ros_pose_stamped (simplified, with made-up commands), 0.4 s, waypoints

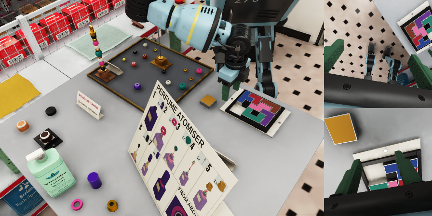R 462 -136 47, 0 0 -100, -77 64 0, 56. L 501 143 282, 1 0 -100, 1 -100 0, 110. Base. Camera 1149 -288 710, -68 -9 -73, -5 100 -7
right_pose: {position: {x: 0.4622, y: -0.1361, z: 0.0474}, orientation: {x: 0.422, y: -0.906, z: 0.000, w: 0.002}}
right_gripper: {position: 0.0562}
left_pose: {position: {x: 0.5009, y: 0.1434, z: 0.2819}, orientation: {x: 1.000, y: 0.004, z: 0.004, w: 0.001}}
left_gripper: {position: 0.1100}
base: {forward: 0.0000, left: 0.0000, turn_left: 0.000}

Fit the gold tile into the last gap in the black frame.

right_pose: {position: {x: 0.4718, y: -0.2017, z: 0.0354}, orientation: {x: 0.403, y: -0.915, z: 0.000, w: 0.002}}
left_pose: {position: {x: 0.5011, y: 0.1424, z: 0.2817}, orientation: {x: 1.000, y: 0.000, z: 0.000, w: 0.000}}
base: {forward: -0.0002, left: -0.0007, turn_left: 0.001}
